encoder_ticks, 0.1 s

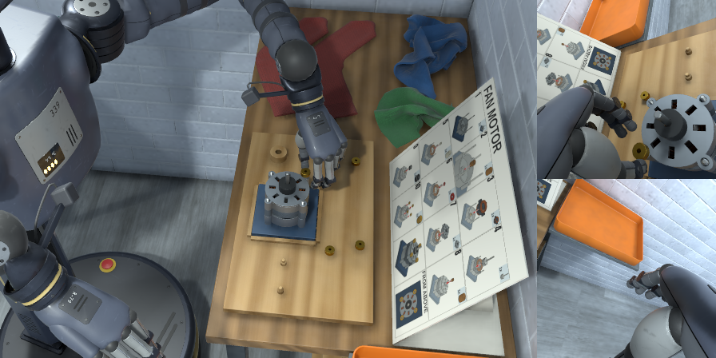R joints 99 76 -65 136 -96 93 -121, 403 -271 278, 0 0 -100, 100 0 0, 96, tips 15 -12 123, 21 106 124, 4 106 125, -13 107 122, -28 104 102. L joints 80 66 -81 116 79 -56 11, 505 221 117, 0 1 -100, -77 64 1, 33, tips 16 -19 125, 23 -67 125, 7 -67 125, -10 -41 66, -22 -39 60. Torso joints 629. Camera 721 -523 1049, -24 58 -78, 92 38 0
3172,2909,1309,3595,952,3108,667,96,15,-12,123,21,106,124,4,106,125,-13,107,122,-28,104,102,2953,2804,1129,3369,2950,1416,2176,33,16,-19,125,23,-67,125,7,-67,125,-10,-41,66,-22,-39,60,629

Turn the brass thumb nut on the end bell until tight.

3170,2913,1308,3598,951,3105,667,96,15,-12,123,21,106,124,4,106,125,-13,107,122,-28,104,102,2972,2787,1106,3350,2952,1426,2174,29,11,-24,125,23,-67,125,7,-68,125,-10,-41,66,-21,-39,60,631
